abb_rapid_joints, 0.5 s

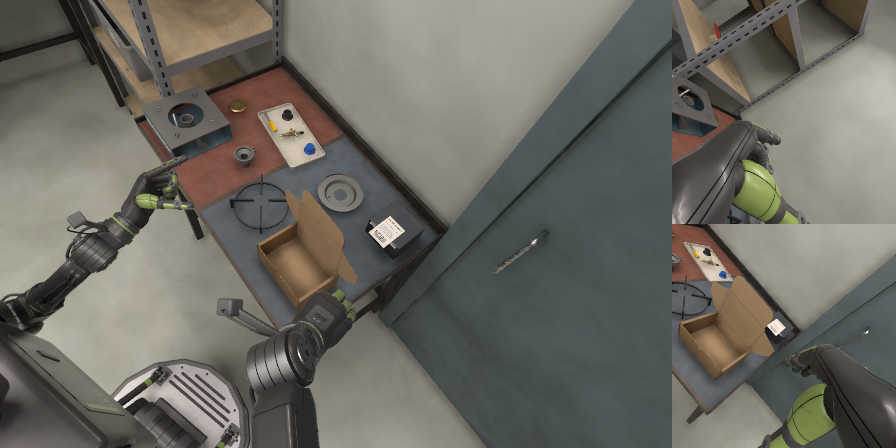R joints 0 135 19 132 -77 48 -120, 379 -242 323, 0 0 -100, 100 0 0, 96, tips 15 -12 123, 21 106 124, 4 106 125, -13 107 122, -28 104 102. L joints -1 18 -15 139 -24 -40 128, 469 155 290, 75 -64 18, -64 -76 -5, 72, tips 15 12 123, 15 -106 124, 6 -43 74, -10 -40 66, -21 -39 60. Torso joints 406. Base. Camera 213 -302 997, 46 19 -87, 57 -81 13
T_ROB_R: MoveAbsJ [0.5,135.1,18.7,132.4,-77.3,48.1,-120.4], vmax, fine, tool0;
T_ROB_R: g_MoveTo 96.0;
T_ROB_R: Set_thumb [14.9,-12.0,123.1];
T_ROB_R: Set_index [21.1,105.6,124.2];
T_ROB_R: Set_middle [3.9,106.3,125.3];
T_ROB_R: Set_ring [-12.6,106.7,121.6];
T_ROB_R: Set_little [-28.2,104.4,102.2];
T_ROB_L: MoveAbsJ [-1.0,18.0,-14.7,138.5,-23.6,-39.6,128.0], vmax, fine, tool0;
T_ROB_L: g_MoveTo 71.8;
T_ROB_L: Set_thumb [15.1,12.3,123.0];
T_ROB_L: Set_index [15.4,-105.5,123.8];
T_ROB_L: Set_middle [6.0,-43.4,74.3];
T_ROB_L: Set_ring [-9.7,-40.1,66.3];
T_ROB_L: Set_little [-21.4,-39.0,59.9];
Set_torso [405.7];
Set_base [0.0,0.0,0.0];

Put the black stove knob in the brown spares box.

T_ROB_R: MoveAbsJ [0.4,135.2,18.7,132.4,-77.3,48.1,-120.4], vmax, fine, tool0;
T_ROB_L: g_MoveTo 71.4;
T_ROB_L: Set_thumb [15.0,11.9,123.1];
T_ROB_L: Set_index [15.6,-105.6,124.2];
T_ROB_L: Set_middle [6.0,-43.4,74.2];
T_ROB_L: Set_ring [-9.8,-40.4,66.5];
T_ROB_L: Set_little [-20.6,-38.9,59.8];
Set_base [57.8,120.8,-11.9];
